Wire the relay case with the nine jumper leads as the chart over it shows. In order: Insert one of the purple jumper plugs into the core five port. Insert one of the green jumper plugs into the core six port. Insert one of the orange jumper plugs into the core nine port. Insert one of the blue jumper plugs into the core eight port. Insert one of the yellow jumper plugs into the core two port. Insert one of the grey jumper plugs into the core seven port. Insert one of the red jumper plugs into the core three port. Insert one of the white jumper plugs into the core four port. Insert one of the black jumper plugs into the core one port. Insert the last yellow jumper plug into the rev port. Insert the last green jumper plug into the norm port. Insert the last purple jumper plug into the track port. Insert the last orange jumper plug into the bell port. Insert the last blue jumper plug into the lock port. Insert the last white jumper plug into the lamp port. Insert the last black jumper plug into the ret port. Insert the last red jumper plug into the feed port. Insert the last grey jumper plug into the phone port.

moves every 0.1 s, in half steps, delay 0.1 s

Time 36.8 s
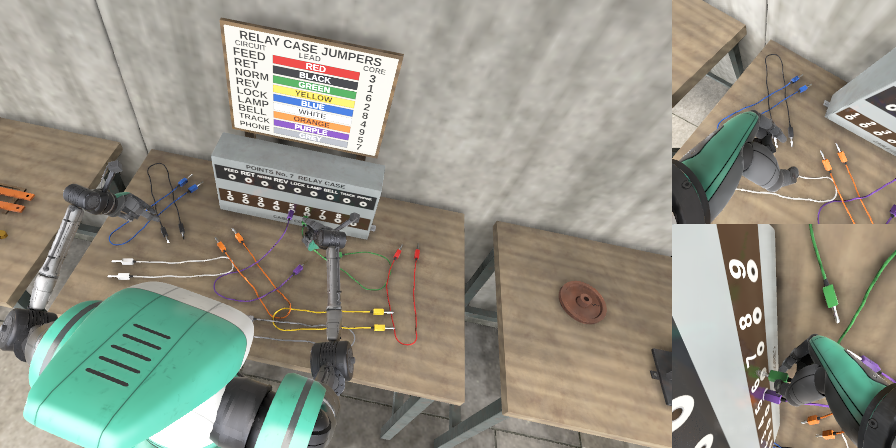C553 R509782455441523577530595495002t514535623i516560625m506545565r490542558l478541552e529759335 L399759436574567500543452424027t514483624i515424626m506457574r490460566l479461560e353755344

R501490453t500492501i498505501e529524459
R498482461t500497500i499502500r500500502l500500502e534514470
R495476485m500500502r500500501e525496492
R496482506i500499500m500500501l500500502e509490508
R499490515r500500501
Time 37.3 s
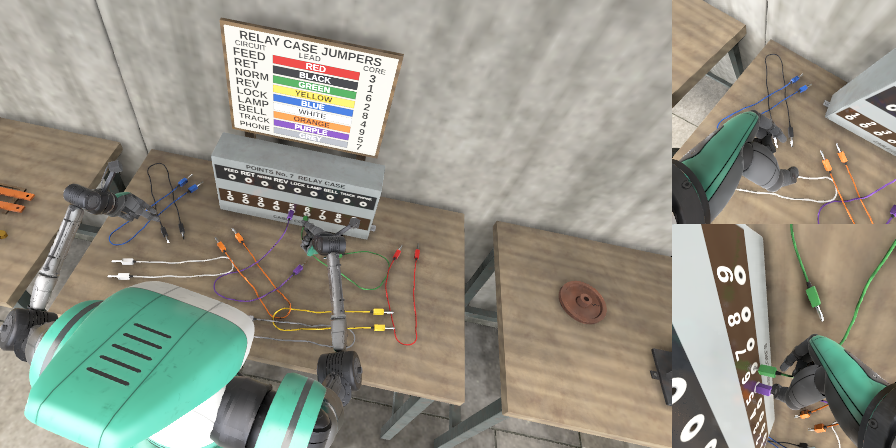C553 R508779449441523578531595495012t515528624i515566625m506543573r490540565l479540558e534762330 L399759436574567500543452424027t514483624i515424626m506457574r490460566l479461560e353755344

R501498521l500499501
R502494525
R504490532
R504492539
R501496529i501497499
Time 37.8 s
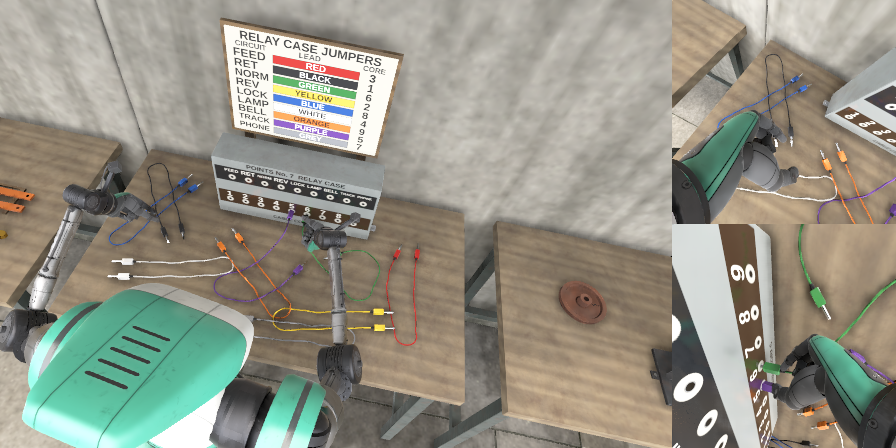C553 R509777453441524577531595494012t515528624i514568626m506543574r490540566l478539559e533758335 L399759435574567500543452424027t514483624i515424626m506457574r490460566l479461560e353755344

hold
hold
Ri501495500
hold
R501496516t500495500i501499500
R504500499503500501500t500490500i501506500
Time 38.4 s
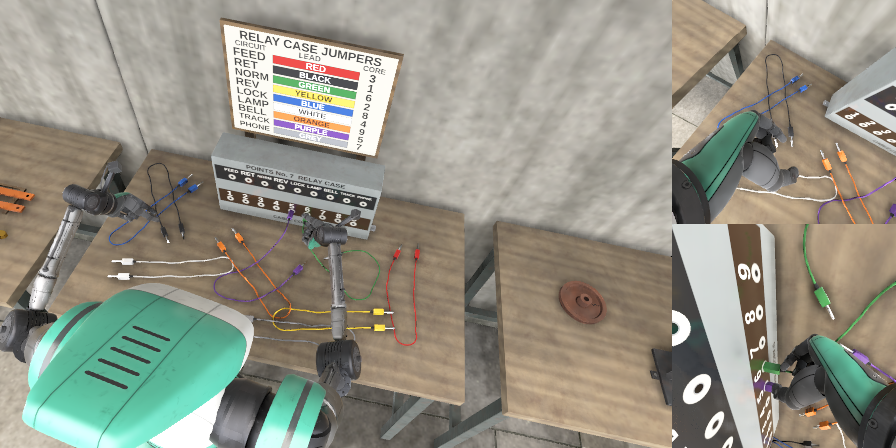C553 R509777453441525577531595493013t515528624i514568626m507543574r490540566l478539559e533757336 L399759435574567500543452424027t514483624i515424626m506457574r490460566l479461560e353755344

R509498476500500500500t500490500i502508499
R519482454i502508499
R523454442i500504500
R509430451501496496500
R482426466498490488500e521482506
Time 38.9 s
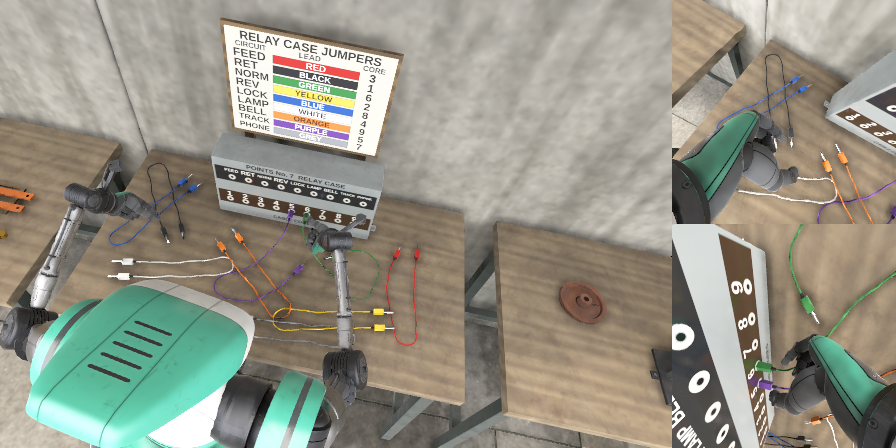C553 R512771445441525577531595493027t515518624i516577625m506543574r490540566l478539559e537761330 L399759437574567500543452424027t514483624i515424626m506457574r490460566l479461560e353755345

R456456489496484480500i499500500
R440492503495478472500
R432516510496476470500
R434516509498476469500
R435516507498476469500
